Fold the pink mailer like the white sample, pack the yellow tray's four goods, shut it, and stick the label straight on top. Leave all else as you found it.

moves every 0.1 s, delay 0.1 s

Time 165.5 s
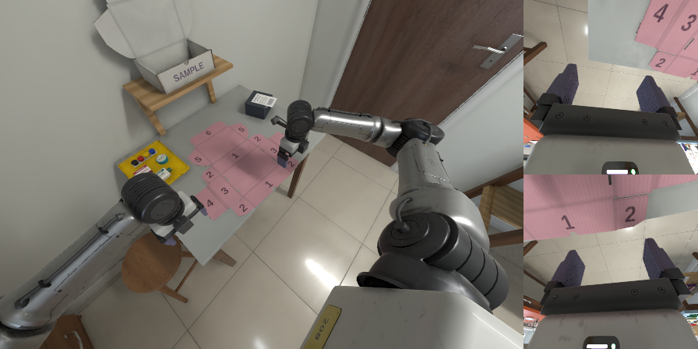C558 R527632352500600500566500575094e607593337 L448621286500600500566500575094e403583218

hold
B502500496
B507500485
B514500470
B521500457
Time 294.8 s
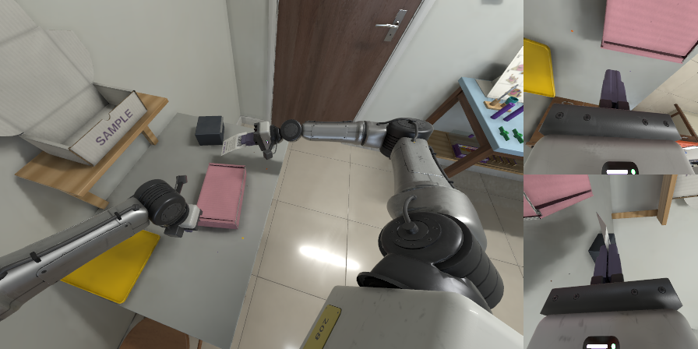C558 R481622361404528503472404500000e603593339 L447631287500600500600500491000e407553224

R497500482500500502500
R497500483
R498500481500500502500e493478508
R498499476500501503500
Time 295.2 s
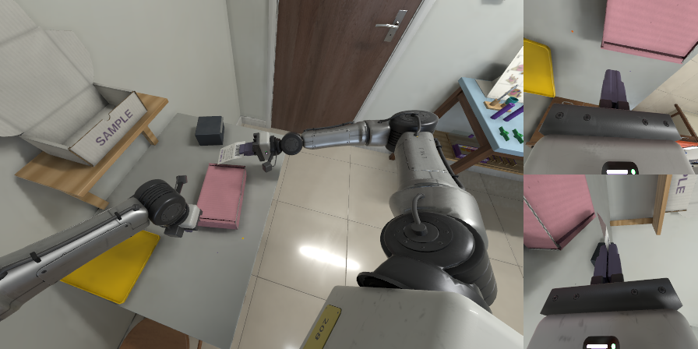C558 R480623351403524504476403501000e602585342 L447631287500600500600500491000e407552224

R498501464500502503500
R497503453500502503500
R497502450500502504500
R492505454500502505500
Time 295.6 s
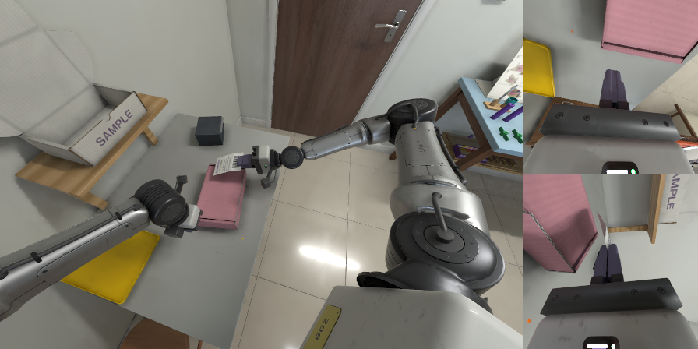C558 R479623337402520506480402501000e599583343 L447631287500600500600500491000e407553224

R484510463500501504500
R482512475500500503500
R489506489
R498502498
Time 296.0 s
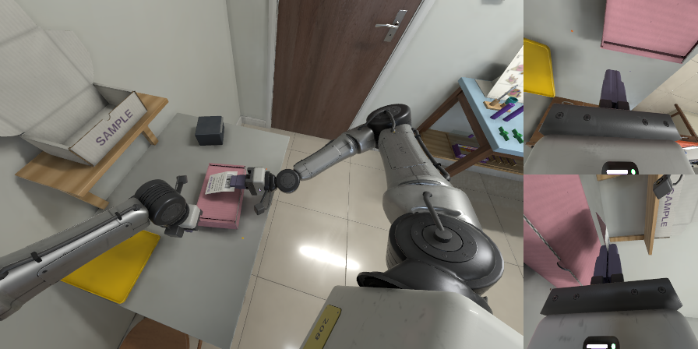C558 R474626321401514508486401501000e590590346 L447631287500600500600500491000e407553224

R501500501
hold
hold
hold
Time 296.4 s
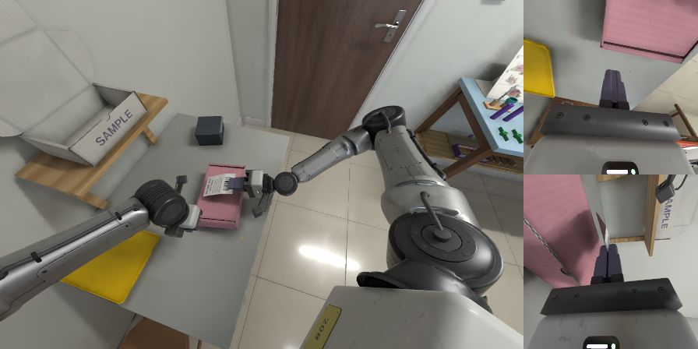C558 R473627321401514508486401501000e589590346 L447631287500600500600500491000e407553224

hold
R500507499500501500500 L504501520
R499514498 L507501540
R500516500500501500500 L509502549
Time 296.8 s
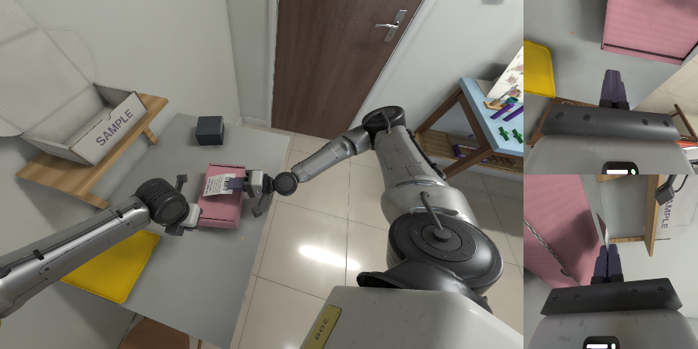C558 R473628320401514509486401501000e588591346 L447631291500600500600500491000e408554226

R501514500 L509502548
R500514499 L509502547e531512533
R500512499 L508504545e533514532
R500507500 L506514536e528519525
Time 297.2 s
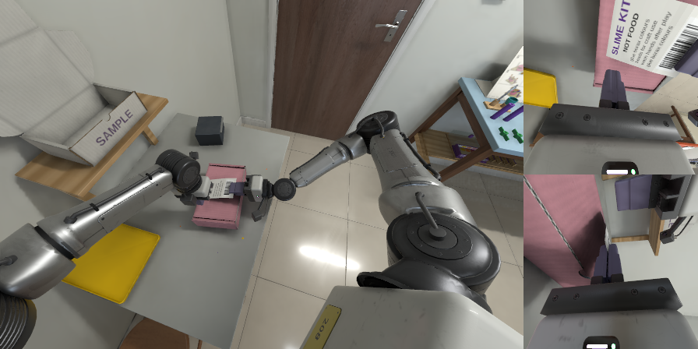C558 R473634320401514510486401501000e587595345 L451632311500600500600500491000e420560240

L504523523e520522517
L501523510e511517509
R500500499500500500512 L499518502
L499510500
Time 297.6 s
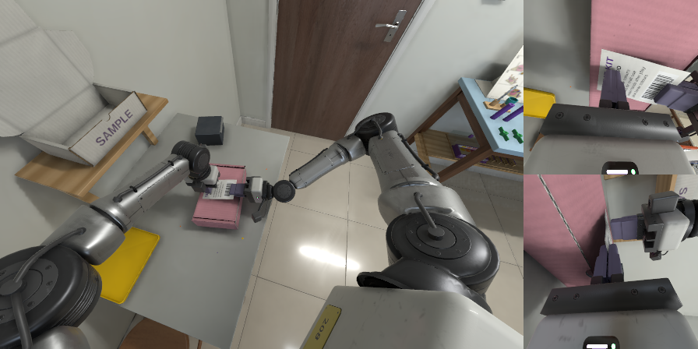C558 R473636320401514510486401501000e586596345 L453639322500600500600500491000e429568248

hold
hold
R501500500
R509499500
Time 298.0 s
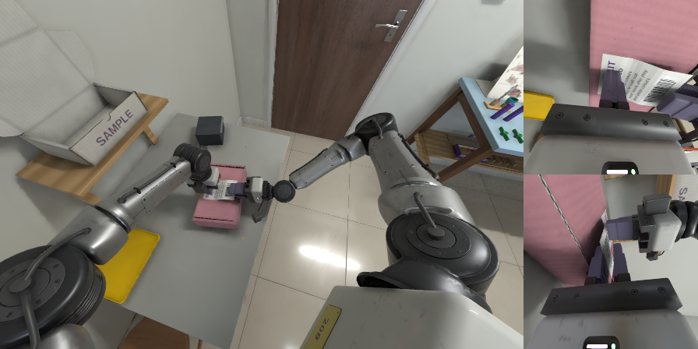C558 R473636320401514510486401501013e587596345 L453641322500600500600500491000e430569248

R519496501500500500540
R526491508500501499540
R528486517500501499540 L498504498
R523480525500500500540 L501500498
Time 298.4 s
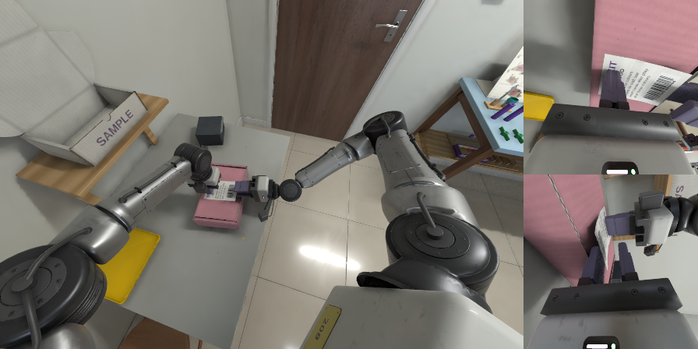C558 R481633322402514510486401501035e597590343 L453641323500600500600500491000e430569248

R519477530500500500540 L505495498
R518476532500500500540 L519496497
R518476533500500500537 L530500498
R519476533 L523506499
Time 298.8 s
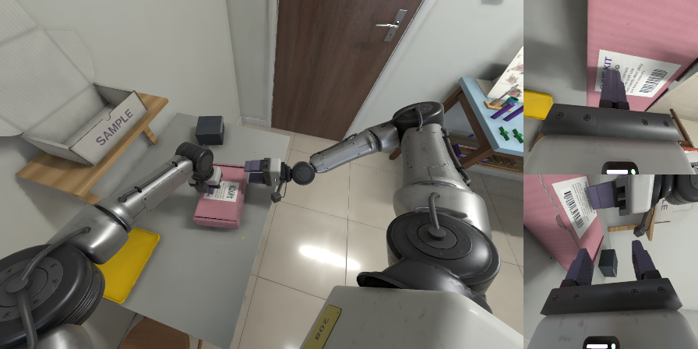C558 R488625333402514510486401501066e606582340 L457639322500600500600500491000e430568249

R518478531 L508509499
R510486519 L499507499
L499504499
R500500500 L500500499
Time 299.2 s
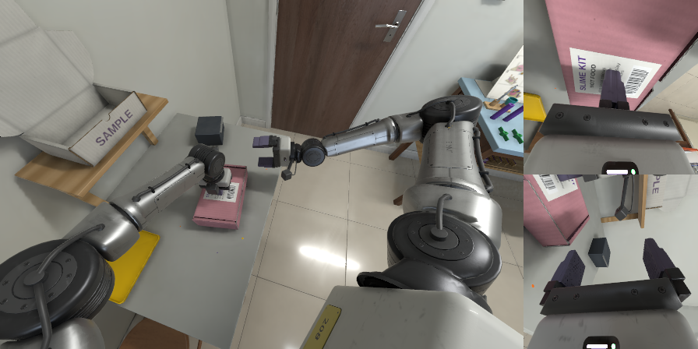C558 R495616345402514510486401501094e614575336 L463641322500600500600500491000e432568250

L504495499e502493501
L518496498
L530500497
L523506498
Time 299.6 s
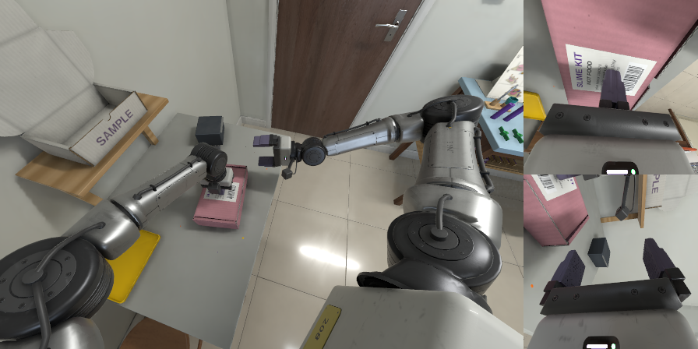C558 R495616346402514510486401501094e615575336 L466640321500600500600500491000e434567251

L508508499
L499506500
L499505500
hold
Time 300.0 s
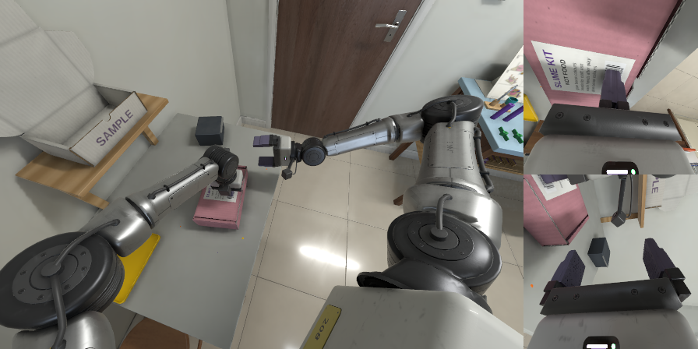C558 R495616346402514510486401501094e615575336 L472641321500600500600500491000e436568253

hold
L498486493500500500540
L496470484500500500540e484475489
L491468471500500500540e475469481
